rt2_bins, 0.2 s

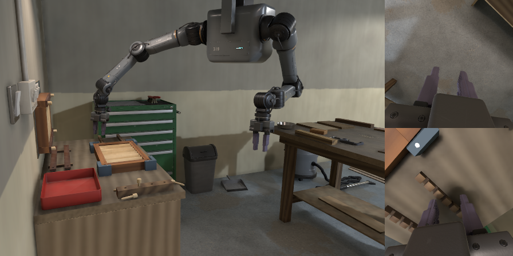R 369 -706 78, 5 -8 -100, 50 -86 10, 39. L 227 261 126, 11 3 -99, -4 -100 -4, 35. Base. Camera 1388 764 458, -78 -59 -20, -61 80 2

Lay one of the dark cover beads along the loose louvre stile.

0 128 128 128 128 128 128 148 128 128 128 128 128 128 161 111 95 153
